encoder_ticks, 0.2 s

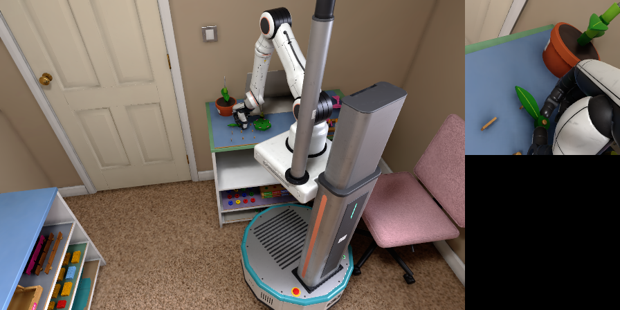R joints 2 41 126 12 -28 5, 588 -8 756, 0 0 -100, 99 -10 0, 6, tips 24 45 154, 26 83 156, 9 62 101, -14 57 91, -30 56 82. Torso joints 576. Base. Camera -574 730 1766, 64 -37 -67, -53 -85 -4
2074,2512,3483,2187,1731,2108,6,24,45,154,26,83,156,9,62,101,-14,57,91,-30,56,82,576,0,0,2048

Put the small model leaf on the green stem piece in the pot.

2074,2505,3487,2187,1736,2105,0,25,50,152,26,78,154,9,62,97,-14,57,87,-29,57,78,576,0,0,2048
